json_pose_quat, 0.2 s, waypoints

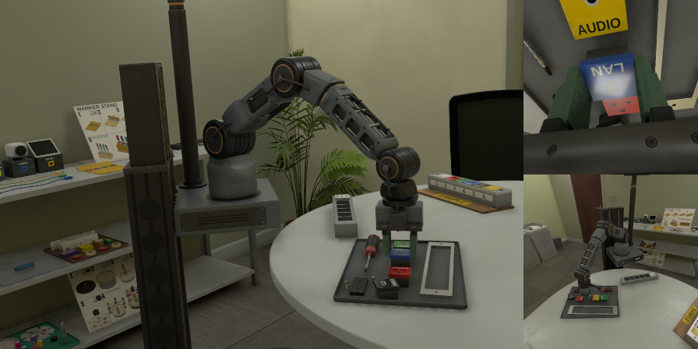R 400 -436 60, 1 0 -100, 91 -41 1, 42. Base. Camera 11 -1572 483, 8 98 -20, 99 -10 -7
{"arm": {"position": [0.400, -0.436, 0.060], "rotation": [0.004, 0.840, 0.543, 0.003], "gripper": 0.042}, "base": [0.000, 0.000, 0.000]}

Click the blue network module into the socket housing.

{"arm": {"position": [0.396, -0.378, 0.110], "rotation": [0.001, 0.782, 0.623, 0.001], "gripper": 0.033}}
